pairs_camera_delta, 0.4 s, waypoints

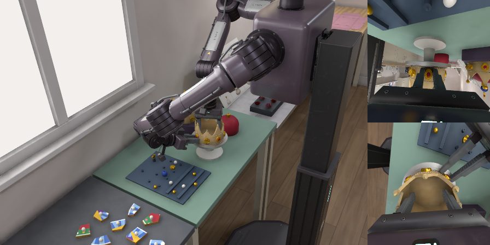R 109 34 1510, 6 84 54, -98 -6 20, 70. L 46 70 1487, 79 5 61, -54 -43 72, 21. Base. Camera 966, -5 -84 -54

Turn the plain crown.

R: position x=+0 y=+0 z=+0 | L: position x=+1 y=+0 z=+0 rotation rx=+0.1 ry=+0.2 rz=+0.0 grip=+7 | base forward=+0 left=+0 turn_left=+0.0
